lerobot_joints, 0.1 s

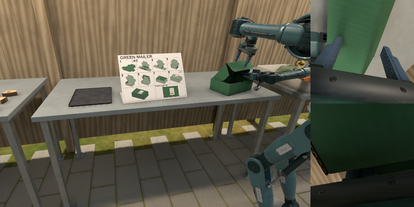R joints 30 33 -74 103 -49 -70 100, 525 -131 107, 99 -7 -10, 7 100 6, 2. L joints 93 5 -96 82 79 -81 -12, 509 -45 206, 27 1 -96, 96 1 27, 70. Torso joints 422. Base. Camera -286 1120 475, 78 -47 -42, -51 -86 1
{"right_j1.pos": 30.2, "right_j2.pos": 33.3, "right_j3.pos": -74.1, "right_j4.pos": 103.2, "right_j5.pos": -48.7, "right_j6.pos": -69.9, "right_j7.pos": 99.9, "right_grip.pos": 2, "left_j1.pos": 93.4, "left_j2.pos": 5.3, "left_j3.pos": -96.3, "left_j4.pos": 81.6, "left_j5.pos": 78.7, "left_j6.pos": -81.4, "left_j7.pos": -11.7, "left_grip.pos": 64, "t1.pos": 421.7, "forward.pos": 0.0, "left.pos": 0.0, "turn_left.pos": 0.0}

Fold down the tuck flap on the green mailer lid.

{"right_j1.pos": 30.5, "right_j2.pos": 33.2, "right_j3.pos": -73.8, "right_j4.pos": 103.6, "right_j5.pos": -47.6, "right_j6.pos": -70.2, "right_j7.pos": 99.1, "right_grip.pos": 0, "left_j1.pos": 91.0, "left_j2.pos": 3.9, "left_j3.pos": -96.6, "left_j4.pos": 75.4, "left_j5.pos": 79.4, "left_j6.pos": -80.1, "left_j7.pos": -16.5, "left_grip.pos": 64, "t1.pos": 421.6, "forward.pos": 0.0, "left.pos": 0.0, "turn_left.pos": 0.0}
